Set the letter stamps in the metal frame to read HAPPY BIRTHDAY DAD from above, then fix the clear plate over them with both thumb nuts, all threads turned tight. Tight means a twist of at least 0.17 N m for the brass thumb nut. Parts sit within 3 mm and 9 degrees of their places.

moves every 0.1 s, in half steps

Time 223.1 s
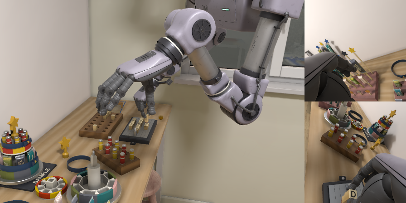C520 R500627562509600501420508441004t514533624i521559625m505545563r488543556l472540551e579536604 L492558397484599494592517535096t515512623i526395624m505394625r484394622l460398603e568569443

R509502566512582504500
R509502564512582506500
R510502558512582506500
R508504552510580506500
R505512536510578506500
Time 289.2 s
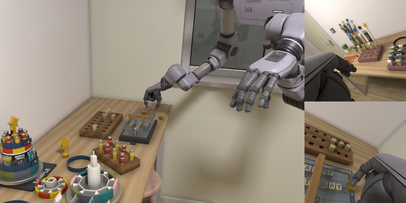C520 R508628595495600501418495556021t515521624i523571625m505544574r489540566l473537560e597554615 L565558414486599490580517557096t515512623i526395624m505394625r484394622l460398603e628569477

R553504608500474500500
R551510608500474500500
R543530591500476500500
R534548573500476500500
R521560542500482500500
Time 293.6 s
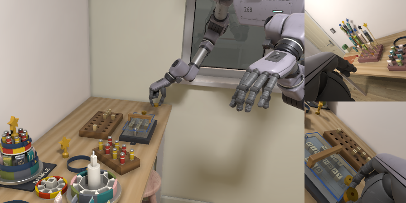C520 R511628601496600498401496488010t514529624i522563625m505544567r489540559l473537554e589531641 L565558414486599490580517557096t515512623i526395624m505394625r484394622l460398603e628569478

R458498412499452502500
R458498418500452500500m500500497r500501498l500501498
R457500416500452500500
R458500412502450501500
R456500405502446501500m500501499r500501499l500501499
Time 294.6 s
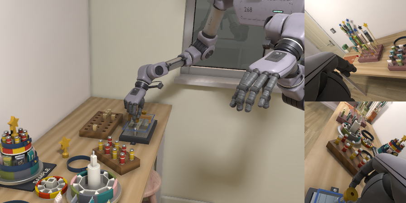C520 R488631554499600495453495412010t514529624i522563625m505545563r488542556l472539551e566557614 L565558414486599490580517557096t515512623i526395624m505394625r484394622l460398603e628569478

R498526493500482500500
R500516500
R500508500501498498500
hold
R500500500500500500500
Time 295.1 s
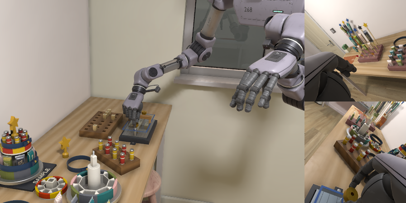C520 R488635552500600495461495408010t514529624i522563625m505545563r488542556l472539551e564559611 L565558414486599490580517557096t515512623i526395624m505394625r484394622l460398603e628569478

hold
R499500502
R498502501
R498504501
R500508500
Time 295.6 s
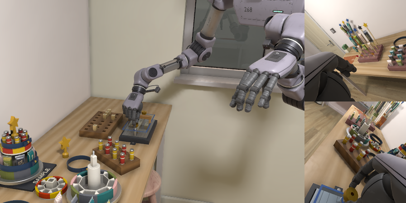C520 R488635553500600495461495408010t514529624i522563625m505545563r488542556l472539551e564559611 L566558414486599490580517557096t515512623i526395624m505394625r484394622l460398603e628569478

R500510500
R500510500
R498510499
R500506500
R500502500
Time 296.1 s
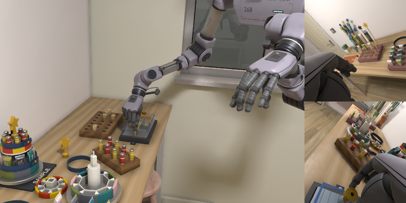C520 R488638553500600495461495408010t514529624i522563625m505545563r488542556l472539551e563559609 L566558414486599490580517557096t515512623i526395624m505394625r484394622l460398603e628569478

hold
hold
R500498500500506500500t504516496i498484494r500501500l500501499
R502498501500512500500t504520494i498480492
R502498501500522500500
R502500501500532500500t505521494i498479492
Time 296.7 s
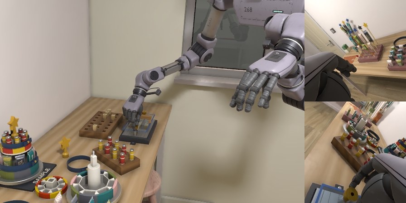C520 R488638553499600495452495412010t514529624i522563625m505545563r488543556l472540551e566560609 L565558414486599490580517557096t515512623i526395624m505394625r484394622l460398603e628569478

R501500502500550500500
R501500502500570500500
R504500501502584501500
R504500501502592501500
R504500499501594502500
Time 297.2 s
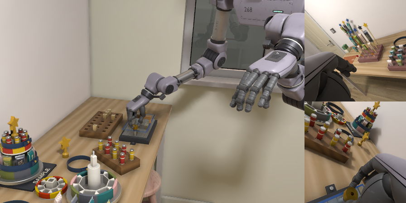C520 R488638553497600496408496460009t515530624i522563626m505545563r488543556l472540551e581565598 L566558414486599490580517557096t515512623i526395624m505394625r484394622l460398603e628569478

R502500499501594502500
R502500499502600501500
R502500499502606501500
R502500499502610501500
R503500497502614501500
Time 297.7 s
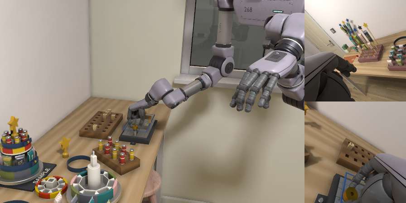C520 R489638553495600500414496551010t515530624i522563626m505545563r488543556l472540551e583569576 L566558414486599490580517557096t515512623i526395624m505394625r484394622l460398603e628569478

R501500496502614501500
R501500496502614499500
R499500498501610498500
R499500498501612498500
R499500498501610498500
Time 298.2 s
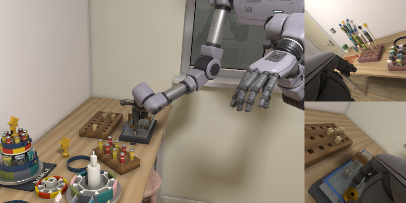C520 R489638552497600504502496600010t514530624i522563626m505545563r488543556l472540551e561567557 L566558414486599490580517557096t515512623i526395624m505394625r484394622l460398603e628569478

R497500497501610496500
R497500497501602496500
R498500499499576498500
R500498500499550498500
R500498500499524498500
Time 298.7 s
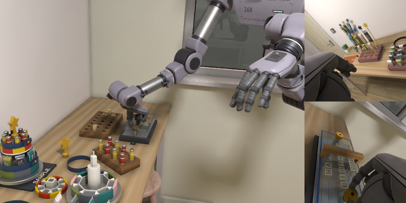C520 R489638552501600505572496569010t514530624i522563626m505545563r488543556l472540551e541560553 L565558414486599490580517557096t515512623i526395624m505394625r484394622l460398603e628569478

hold
R500500500
hold
R500500500500498500500t504513496i499486495
R500500500500492500500t501502499i500498499
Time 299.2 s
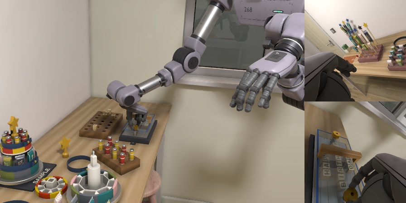C520 R489638552502600504574496568010t515529624i522563626m505545563r488543556l472540551e540560553 L566558414486599490580517557096t515512623i526395624m505394625r484394622l460398603e628569478

R502500501500484500500t500499500i500501500
R501500502500476500500
R501500502500464500500t500499500i500501500
R502500501500444500500
R502502501500422500500t500497500i501504500
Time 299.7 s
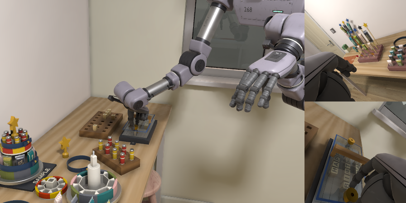C520 R489638552501600504543496590014t515527624i522566626m505545563r488543556l472540551e547563553 L565558414486599490580517557096t515512623i526395624m505394625r484394622l460398603e628569478

R501502502500404500500t500496500i500504500m500499505r500498504l500498503
R501502502502396501500m500500506r500499505l500499504
R501500502501390502500t500499500i500501500m500500506r500499505l500499504
R501500502499388502500m500500506r500499505l500499505
R501500504499390502500m500499505r500499504l500499504
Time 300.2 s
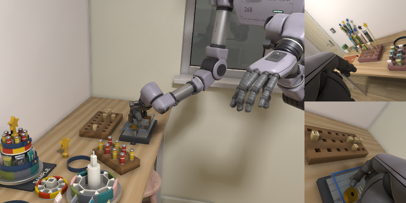C520 R489638553497600503448496585019t515523624i522569626m505544571r489541563l473538556e572570563 L566558414486599490580517557096t515512623i526395624m505394625r484394622l460398603e628569478

R499500504499388502500m500499504r500498504l500499504
R497500503499386502500
R497498503498388501500m500500501
R498498501498386501500r500500501
R496498499498392501500
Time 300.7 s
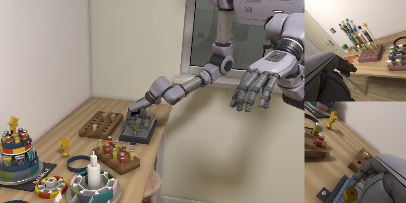C520 R489638553496600499400496497018t515524624i522569626m505543574r489540566l473538559e585568587 L566558414486599490580517557096t515512623i526395624m505394625r484394622l460398603e628569478

R496498499498400501500
R496498501498408501500
R498500501498410499500
R496500499499410498500
R495498496499406498500
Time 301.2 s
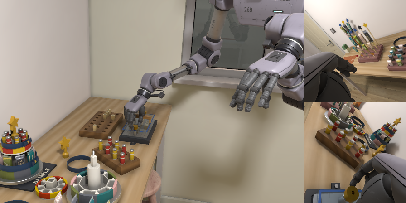C520 R488638553498600497438497421018t515524624i522569626m505543574r489540566l473538559e573562605 L566558414486599490580517557096t515512623i526395624m505394625r484394622l460398603e628569478

R497498495497402497500
R497496495497400497500
R497496495496392499500
R497496495497390497500
R499496496499386498500
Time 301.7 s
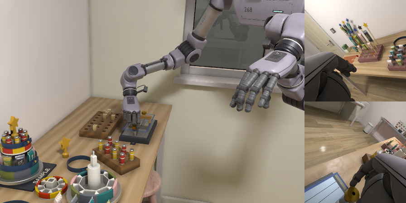C520 R488638552502600496532496405018t515524624i522569626m505543574r489540566l473538559e549559601 L566558414486599490580517557096t515512623i526395624m505394625r484394622l460398603e628569478

R499496496501388498500
R501498496501390496500
R501498496501390496500
R501496496501390498500
R504496495502394499500
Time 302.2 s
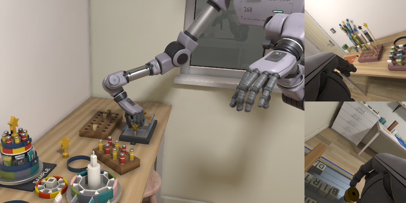C520 R488638552504600499598496480018t515524624i522569626m505543574r489540566l473538559e532557571 L565558414486599490580517557096t515512623i526395624m505394625r484394622l460398603e628569478

R503496497504406499500
R502498499502424499500
R502498499502452499500
R502498499502476499500
R500500500
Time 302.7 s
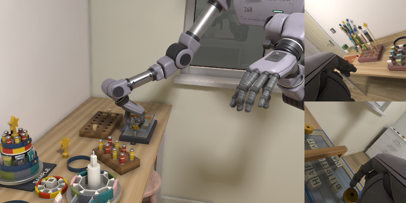C520 R489638552504600502596495529018t515524624i522569626m505543574r489540566l473538559e533557558 L566558414486599490580517557096t515512623i526395624m505394625r484394622l460398603e628569478

hold
hold
hold
R500500500500506500500t501503500i500497500
R500500500500512500500t500505500i499494500
R498500499502522501500t500505500
